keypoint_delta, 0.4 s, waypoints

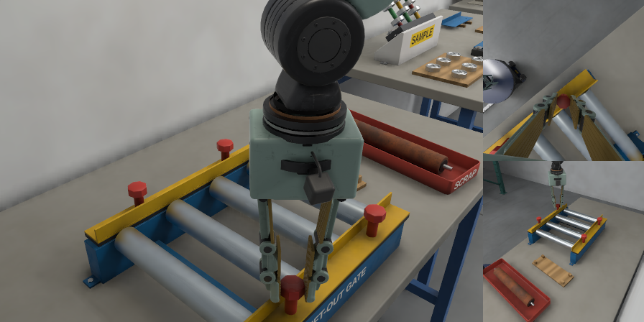R 67 462 458, 0 100 0, -100 0 0, 33. Base. Camera 611, 0 51 86, 100 1 0

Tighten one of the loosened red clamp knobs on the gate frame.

R501499500463499488537499511 B500499500
